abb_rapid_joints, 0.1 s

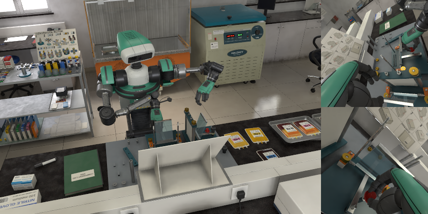R joints 73 8 -87 120 27 -114 94, 353 81 102, 7 -8 -99, 100 0 7, 8, tips 15 34 124, 24 57 125, 6 57 125, -10 44 56, -22 42 51. L joints 97 85 -64 103 119 -85 -36, 428 343 314, 0 -1 -100, -50 86 -1, 35, tips 15 -22 125, 24 -72 125, 6 -72 125, -10 -40 66, -22 -39 60. Torso joints 239. Base. Camera 1816 -171 1187, -84 15 -52, 21 98 -4
T_ROB_R: MoveAbsJ [72.9,8.4,-87.2,120.3,26.8,-114.4,94.5], vmax, fine, tool0;
T_ROB_R: g_MoveTo 8.4;
T_ROB_R: Set_thumb [14.5,33.7,124.0];
T_ROB_R: Set_index [23.6,57.5,125.1];
T_ROB_R: Set_middle [5.9,56.7,125.2];
T_ROB_R: Set_ring [-9.7,43.5,55.5];
T_ROB_R: Set_little [-21.9,41.6,50.5];
T_ROB_L: MoveAbsJ [96.7,85.3,-64.0,103.0,119.5,-85.1,-36.4], vmax, fine, tool0;
T_ROB_L: g_MoveTo 34.7;
T_ROB_L: Set_thumb [15.0,-22.0,124.6];
T_ROB_L: Set_index [24.1,-71.7,125.5];
T_ROB_L: Set_middle [6.0,-71.6,125.3];
T_ROB_L: Set_ring [-9.7,-40.2,66.2];
T_ROB_L: Set_little [-21.6,-39.0,59.8];
Set_torso [239.4];
Set_base [0.0,0.0,0.0];

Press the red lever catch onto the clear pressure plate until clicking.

T_ROB_R: MoveAbsJ [73.7,8.8,-88.6,120.2,27.5,-113.1,95.9], vmax, fine, tool0;
T_ROB_R: g_MoveTo 0.0;
T_ROB_R: Set_thumb [15.0,53.2,116.5];
T_ROB_R: Set_index [21.6,46.5,120.6];
T_ROB_R: Set_middle [5.9,47.7,120.7];
T_ROB_R: Set_ring [-9.8,43.7,55.3];
T_ROB_R: Set_little [-21.5,41.6,50.6];
T_ROB_L: MoveAbsJ [96.8,85.3,-64.0,103.0,119.6,-85.2,-36.4], vmax, fine, tool0;
T_ROB_L: g_MoveTo 34.2;
T_ROB_L: Set_thumb [14.9,-22.1,124.6];
T_ROB_L: Set_middle [6.0,-72.0,125.5];
T_ROB_L: Set_little [-21.2,-39.3,59.1];
Set_base [-0.1,0.0,0.0];
